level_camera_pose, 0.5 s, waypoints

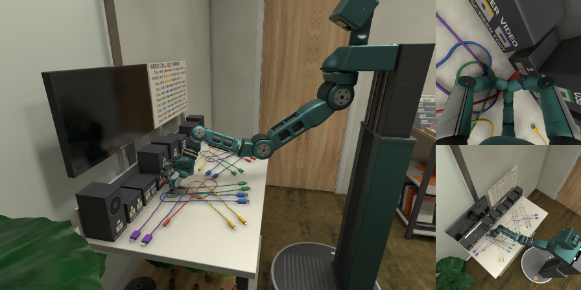R -207 505 904, -58 79 17, -14 -30 94, 1, tips 0 -10 137, 5 3 135, -8 5 138. Base. Camera 535, 0 35 94, 100 1 0
R448626476442579517486470594001t500500500i500500500m500500500 B500500500

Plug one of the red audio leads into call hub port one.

R447626476442579517486470594007t500516486i483490484m522487479
